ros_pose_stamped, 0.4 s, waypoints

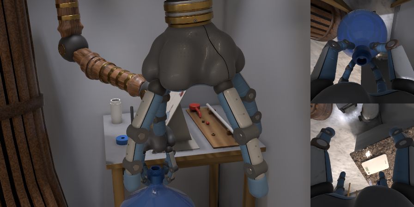R 880 -113 384, 4 8 -100, 95 -31 1, 195, tips 0 -110 179, 109 0 179, 0 109 179, -109 0 179. L 473 245 28, 0 0 -100, 3 100 0, 66, tips 0 43 179, 43 0 179, 0 -43 179, -43 0 179. Base. Camera 1125 -481 605, -63 71 -32, 75 65 -3
right_pose: {position: {x: 0.8801, y: -0.1131, z: 0.3845}, orientation: {x: -0.808, y: -0.587, z: -0.039, w: 0.022}}
right_gripper: {position: 0.1954}
right_thumb: {thumb_x: 0.0000, thumb_y: -0.1096, thumb_z: 0.1789}
right_index: {index_x: 0.1094, index_y: 0.0000, index_z: 0.1790}
right_middle: {middle_x: 0.0000, middle_y: 0.1094, middle_z: 0.1790}
right_ring: {ring_x: -0.1094, ring_y: 0.0000, ring_z: 0.1790}
left_pose: {position: {x: 0.4729, y: 0.2448, z: 0.0284}, orientation: {x: -0.017, y: -1.000, z: 0.001, w: 0.000}}
left_gripper: {position: 0.0664}
left_thumb: {thumb_x: 0.0000, thumb_y: 0.0430, thumb_z: 0.1792}
left_index: {index_x: 0.0429, index_y: -0.0003, index_z: 0.1789}
left_middle: {middle_x: -0.0002, middle_y: -0.0431, middle_z: 0.1788}
left_ring: {ring_x: -0.0426, ring_y: -0.0001, ring_z: 0.1786}
base: {forward: 0.0000, left: 0.0000, turn_left: 0.000}

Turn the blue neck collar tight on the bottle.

right_pose: {position: {x: 0.8802, y: -0.1130, z: 0.3846}, orientation: {x: -0.808, y: -0.587, z: -0.039, w: 0.022}}
left_pose: {position: {x: 0.4727, y: 0.2445, z: 0.0288}, orientation: {x: 0.358, y: -0.934, z: 0.001, w: 0.000}}
left_gripper: {position: 0.0661}
left_thumb: {thumb_x: 0.0000, thumb_y: 0.0424, thumb_z: 0.1787}
left_index: {index_x: 0.0428, index_y: -0.0001, index_z: 0.1790}
left_middle: {middle_x: 0.0003, middle_y: -0.0429, middle_z: 0.1790}
left_ring: {ring_x: -0.0435, ring_y: 0.0004, ring_z: 0.1788}
base: {forward: -0.0002, left: 0.0001, turn_left: 0.000}
